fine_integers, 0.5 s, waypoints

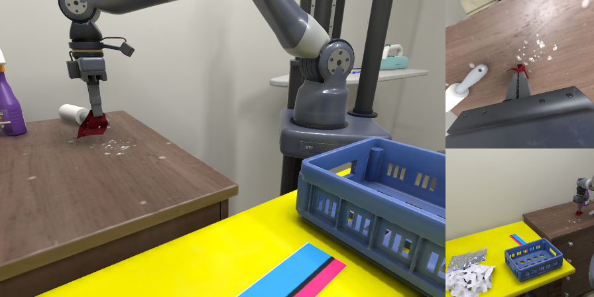R 311 -544 880, 1 0 -100, 74 67 1, 2. Camera 889 -132 1027, -92 -17 -35, -18 98 0
31051,-54407,88010,12621,28652,45,227

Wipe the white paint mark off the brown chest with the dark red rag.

31950,-53322,87833,12620,28655,43,17
